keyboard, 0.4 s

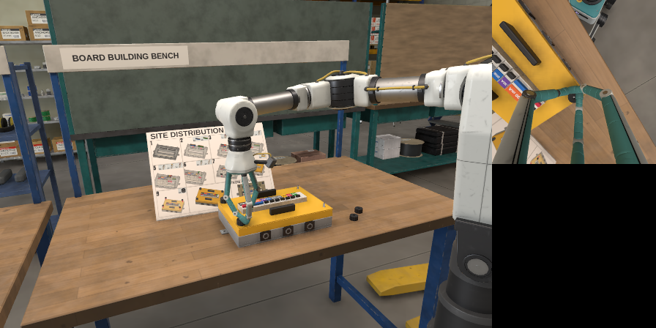R -21 423 816, 1 100 0, -71 0 -71, 17, tips 0 -13 199, 4 -12 196, 18 2 192. Base. Camera 497, -1 30 95, 100 3 0

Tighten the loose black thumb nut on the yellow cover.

> d5 f1 s1 z20 thumb 0 1 0 index -1 -1 0 middle 3 -1 -1
